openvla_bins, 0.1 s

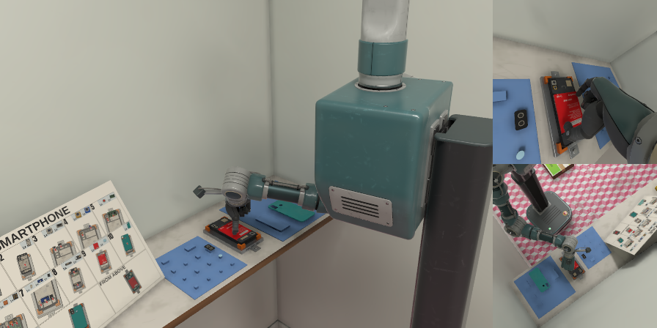R -37 187 1368, 6 91 41, -6 -41 91, 41, tips 15 8 117, 15 86 118, 6 43 74, -10 40 64, -22 39 58. Base. Camera 1630, -5 -91 -41

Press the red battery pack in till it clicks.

129 128 128 126 99 115 110 128 128 128 128 128 128 128 128 128 128 128 128 128 128 128 128 128 128
